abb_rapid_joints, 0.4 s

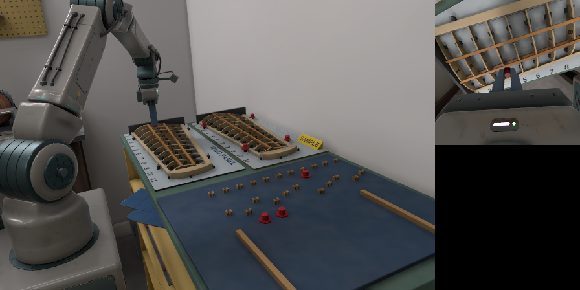R joints -45 37 17 83 -12 61 80, 381 481 84, 0 0 -100, -27 -96 0, 13. Torso joints 510. Base. Camera 161 -662 387, 34 88 -34, 92 -39 -7
MoveAbsJ [-45.1,37.0,17.2,83.3,-11.9,61.5,80.2], vmax, fine, tool0;
g_MoveTo 12.9;
Set_torso [510.3];
Set_base [0.0,0.0,0.0];

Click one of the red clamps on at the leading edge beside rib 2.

MoveAbsJ [-54.7,42.9,16.8,75.8,-12.8,63.0,88.4], vmax, fine, tool0;
g_MoveTo 0.1;
